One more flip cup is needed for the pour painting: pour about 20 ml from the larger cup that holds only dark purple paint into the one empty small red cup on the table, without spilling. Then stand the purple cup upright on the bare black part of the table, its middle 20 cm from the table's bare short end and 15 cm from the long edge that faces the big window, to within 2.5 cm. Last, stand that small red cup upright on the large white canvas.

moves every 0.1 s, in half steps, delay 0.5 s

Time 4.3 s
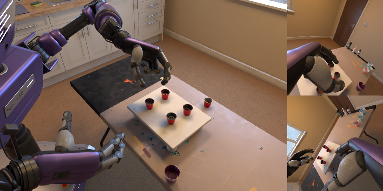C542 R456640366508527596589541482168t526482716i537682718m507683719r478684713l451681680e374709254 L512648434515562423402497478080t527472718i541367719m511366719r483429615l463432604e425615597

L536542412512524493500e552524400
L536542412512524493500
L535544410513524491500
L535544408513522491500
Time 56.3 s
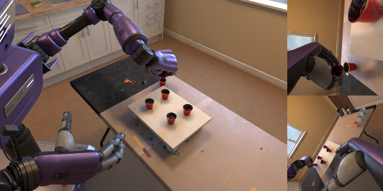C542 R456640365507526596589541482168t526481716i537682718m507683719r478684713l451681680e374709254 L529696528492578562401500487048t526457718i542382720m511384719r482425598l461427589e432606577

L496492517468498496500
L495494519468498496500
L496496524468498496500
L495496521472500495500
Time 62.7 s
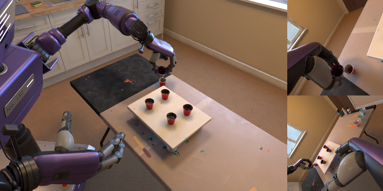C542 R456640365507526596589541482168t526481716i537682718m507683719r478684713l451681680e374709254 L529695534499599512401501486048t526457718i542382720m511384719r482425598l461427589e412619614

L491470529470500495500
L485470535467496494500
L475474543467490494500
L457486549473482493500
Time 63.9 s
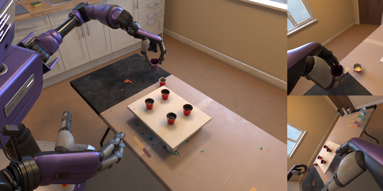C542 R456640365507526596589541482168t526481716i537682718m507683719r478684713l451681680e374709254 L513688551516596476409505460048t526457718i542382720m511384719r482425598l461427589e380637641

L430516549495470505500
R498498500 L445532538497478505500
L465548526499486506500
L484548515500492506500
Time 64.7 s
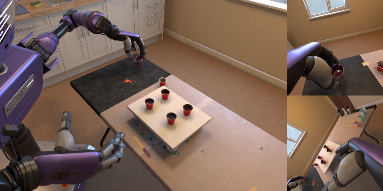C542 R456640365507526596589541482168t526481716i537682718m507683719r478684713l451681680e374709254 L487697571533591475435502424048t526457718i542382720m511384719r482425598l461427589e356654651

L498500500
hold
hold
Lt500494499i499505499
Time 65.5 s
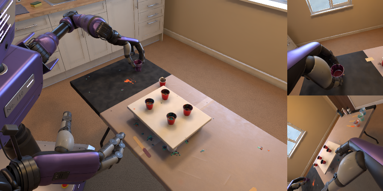C542 R456640365507526596589541482168t526481716i537682718m507683719r478684713l451681680e374709254 L487704571531592476436501423048t526457718i542382720m511384719r482425598l461427589e356654651

Lt500504500i500496500m500496500l501500500
Li500495500m500493500r500500505l501501503
Lt500500499r500501507l502503509
Lt500499500r501506509l501502506
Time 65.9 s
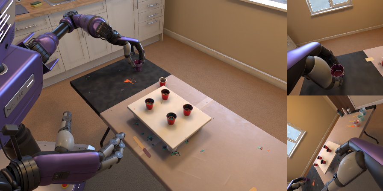C542 R456640365507526596589541482168t526481716i537682718m507683719r478684713l451681680e374709254 L487704571530592476436501423051t526459718i542381720m511383719r482425598l461427589e356654651

Lr501504509l501503508
Lt500499500i500501499r500500506l501502507
Lr499499506l502502505
Ll501500503
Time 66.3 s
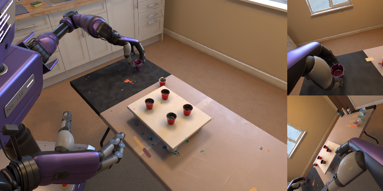C542 R456640365507526596589541482168t526481716i537682718m507683719r478684713l451681680e374709254 L487704571531592476436501423061t526462718i542375720m511376719r482425603l461429593e356654651

Lr500501503l501500502
Lr500501502
L498496501t500504500i500496500m500497500
L498484501t500510500i500489500m500490500
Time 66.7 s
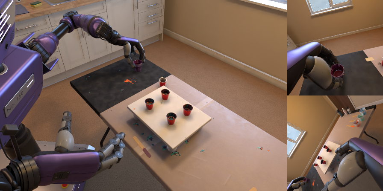C542 R456640365507526596589541482168t526481716i537682718m507683719r478684713l451681680e374709254 L487704571531592476436501423059t526461718i542376719m511375719r483428612l463432602e356655651

L498468500t500503500i500496500m500497500
L503448495t500501500e532470489
L512436484500502500500t500498500e544460488
L532448461500504500500e569444478
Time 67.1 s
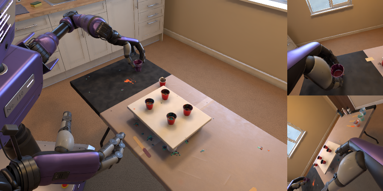C542 R456640365507526596589541482168t526481716i537682718m507683719r478684713l451681680e374709254 L487704571531592476436501423061t526461718i542375719m511374719r483430615l463432604e356655651

L553472437500506500500
L568488424500508500500
L569492420499508498500
L567492422497506495500
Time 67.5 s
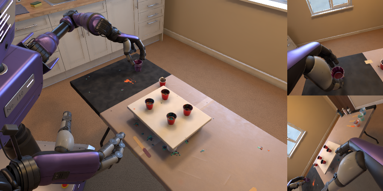C542 R456640365507526596589541482168t526481716i537682718m507683719r478684713l451681680e374709254 L488694570531592475436501424069t526466718i542371719m511371719r482430615l463432604e359651650

L567492422497506495500
L567494422497508495500e590462444
L564492425498508493500e581468446
L550492440e564478456
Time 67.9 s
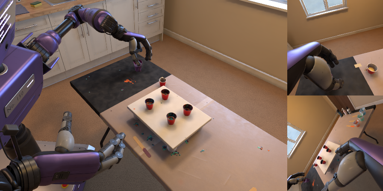C542 R456640365508526596589541482168t526481716i537682718m507683719r478684713l451681680e374709254 L501691555528592473432499427068t526465718i542371719m511371719r482430615l463432604e377639643

L533496459498502493500
L515498479
L505498495
L498498500
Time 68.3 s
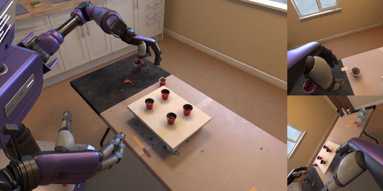C542 R456640365508526596589541482168t526481716i537682718m507683719r478684713l451681680e374709254 L516689538527592471428499431068t526465718i542371719m511371719r482430615l463432604e394630632

hold
hold
hold
L511514488
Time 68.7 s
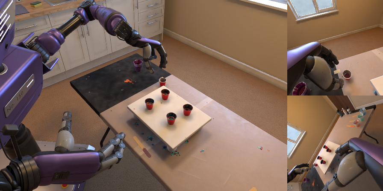C542 R456640365507526596589541482168t526481716i537682718m507683719r478684713l451681680e374709254 L521689532528591470427500431068t526465718i542371719m511371719r482430615l463432604e399628628

L523532475
L534556463
L534564461499500498500
L523560473e544520472
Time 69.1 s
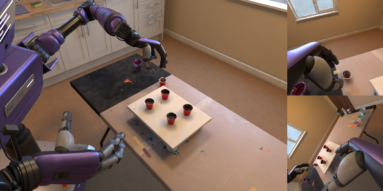C542 R456640365507526596589541482168t526481716i537682718m507683719r478684713l451681680e374709254 L521689532529591470427500431068t526465718i542371719m511371719r482430615l463432604e398628629

L507550487t500497500i500503500m500505500e530516481
L499534496t500496500i500504500
L499524498t500496500m500505500
L498514500t500496500i500504500m500505500
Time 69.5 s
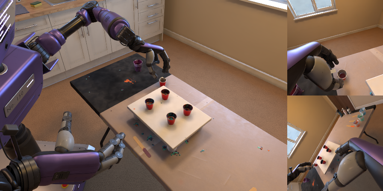C542 R456640365508526596589541482168t526481716i537682718m507683719r478684713l451681680e374709254 L528700525528591469427499431068t526465718i542371719m511371719r482430615l463432604e407630623

Lt500496500i500504500m500505500
L498496501t500496500m500505500
Lt500496500i500504500m500505500
Lt500496500m500505500
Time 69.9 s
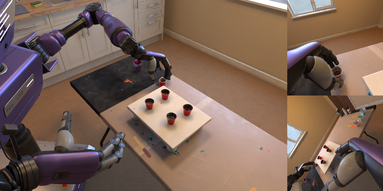C542 R456640365507526596589541482168t526481716i537682718m507683719r478684713l451681680e374709254 L529708523529590469427500431061t526462718i542375719m511376719r482430615l463432604e409632622

Lt500496500i500504501m500505500
Lt500496500i500504501m500505500
Lt499496500i500505500m500505500
Lt499495500i500507500m500505500
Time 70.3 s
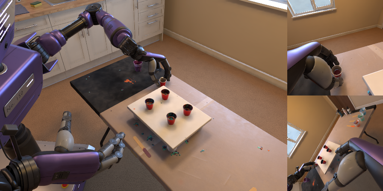C542 R456640365507526596589541482168t526481716i537682718m507683719r478684713l451681680e374709254 L529709523530590469427500431051t527457718i542379719m511383719r482430615l463432604e409632622

Lt500495500i500507500m500506500
Lt500501500i500506500m500500499
Lt500496499i499501499m500502499
Lt500492498i499501499m499503499r500500497l500499497
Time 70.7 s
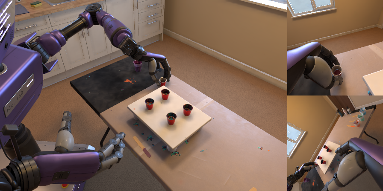C542 R456640365507526596589541482168t526481716i537682718m507683719r478684713l451681680e374709254 L529709523529590469427500431040t527453718i542384720m511389719r482430615l463432604e409632622

Lt501488498i499502499m499505499r500500495l501499495
Lr500500495
Li499505499m500506498r500500495l501499496
Lt500491498r500499495l501499496
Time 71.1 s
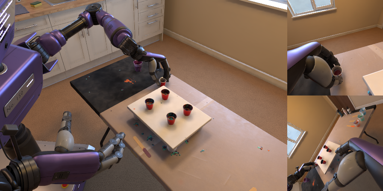C542 R456640365507526596589541482168t526481716i537682718m507683719r478684713l451681680e374709254 L529709523529590469427500431037t526453718i542390720m511391719r482430615l463432604e409632622

Lr500499495l501499496
Li500504499r500499495l501499496
Lr500499495l500499496
hold
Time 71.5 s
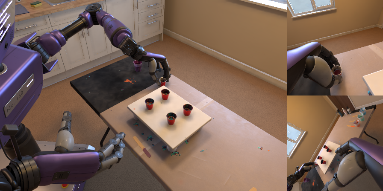C542 R456640365507526596589541482168t526481716i537682718m507683719r478684713l451681680e374709254 L529709523529590469427500431033t527450718i541389720m511391720r483430610l463431599e409632622

Lr499499496l500499496
hold
L499488498r499498497l500498498
L500474494
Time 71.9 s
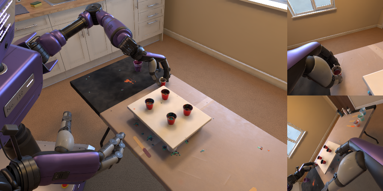C542 R456640365507526596589541482168t526481716i537682718m507683719r478684713l451681680e374709254 L529709523529590469427500431033t527450718i541390719m511392720r483429603l463429593e409632622

L501452486t499491498r500497499l500499499
L501436480
L503420472502502500500e525466467
L504410466e529460460
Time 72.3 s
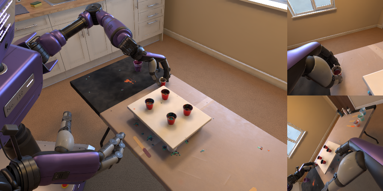C542 R456640365507526596589541482168t526481716i537682718m507683719r478684713l451681680e374709254 L529709523529590469427500431032t527449718i542390719m511392720r482428599l462427590e409632622

L508406459502504500500e532460454
L510406451500506500500e533458450
L512412443500508500500
L512420435500510498500
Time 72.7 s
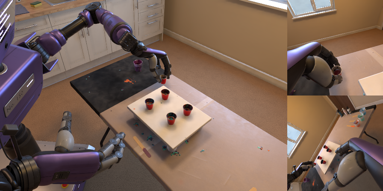C542 R456640366507526596589541482168t526481716i537682718m507683719r478684713l451681680e374709254 L530696519530590469427500432032t526449718i542390719m511392720r483425598l461426589e410627619

L514434425500512498500
L516446418500514498500
L520460410501518496500e545484435
L520476404499520496500e545492435
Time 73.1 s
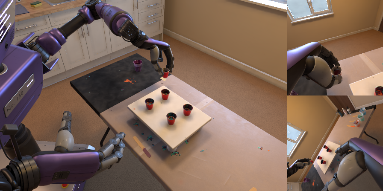C542 R456640365507526596589541482168t526481716i537682718m507683719r478684713l451681680e374709254 L532677509527591468425499434032t526449718i542390719m511392720r483425598l461426589e414617611

L520488402499522496500e546504437
L520496402499522496500e549512436
L522504402497520495500e546516439
L520514404497518495500
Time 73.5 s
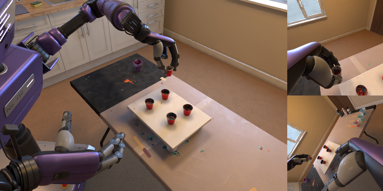C542 R456640365507526596589541482168t526481716i537682718m507683719r478684713l451681680e374709254 L536665491522592467418499443032t526449718i542390719m511392720r483425598l461426589e421610599

L519530416498516493500
L514544434498510493500
L509546457495506495500
L504538476
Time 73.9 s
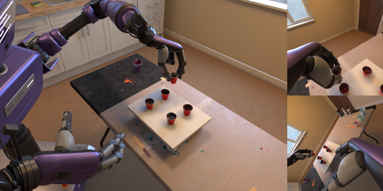C542 R456640365508526596589541482168t526481716i537682718m507683719r478684713l451681680e374709254 L540664470516592465410499457032t526449718i542390719m511392720r483425598l461426589e429608585

L500524490
L497510497
hold
hold
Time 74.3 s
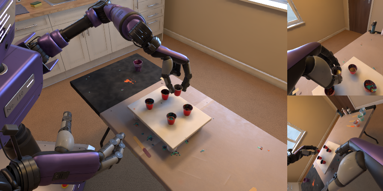C542 R456640365507526596589541482168t526481716i537682718m507683719r478684713l451681680e374709254 L543673454513592464406500466032t526449718i542390719m511392720r483425598l461426589e436612576

hold
hold
hold
hold
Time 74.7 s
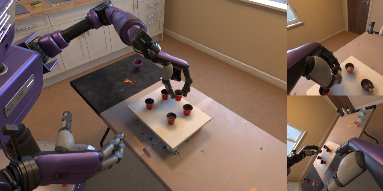C542 R456640365507526596589541482168t526481716i537682718m507683719r478684713l451681680e374709254 L544676453515591462406501466032t526449718i542390719m511392720r483425598l461426589e437614576

hold
hold
hold
hold
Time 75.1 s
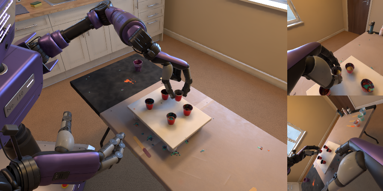C542 R456640365507526596589541482168t526481716i537682718m507683719r478684713l451681680e374709254 L544676453515591462406501466032t526449718i542390719m511392720r483425598l461426589e437614576

hold
hold
hold
L500518500
